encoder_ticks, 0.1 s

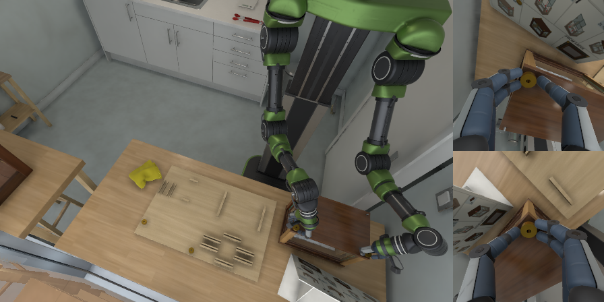R joints -29 28 82 12 -71 162, 604 99 1069, 0 0 -100, -68 -74 0, 24, tips 0 -22 145, 12 18 145, -12 20 146. L joints 25 29 80 42 -109 97, 603 389 1070, 0 0 -100, 30 -96 0, 23, tips 0 22 145, 12 -18 146, -12 -19 146. Torso joints 787. Base. Camera 983 -137 2038, -53 -14 -83, -34 94 6
1715,2361,2985,2188,1236,3892,24,0,-22,145,12,18,145,-12,20,146,2334,2377,2963,2531,802,3147,23,0,22,145,12,-18,146,-12,-19,146,787,0,0,2048

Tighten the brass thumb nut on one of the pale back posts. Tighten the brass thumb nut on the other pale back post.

1749,2399,2924,2386,1129,3551,26,0,-22,145,12,20,145,-12,21,146,2326,2315,3061,2460,975,3418,28,0,23,145,12,-22,146,-12,-22,146,786,0,0,2048
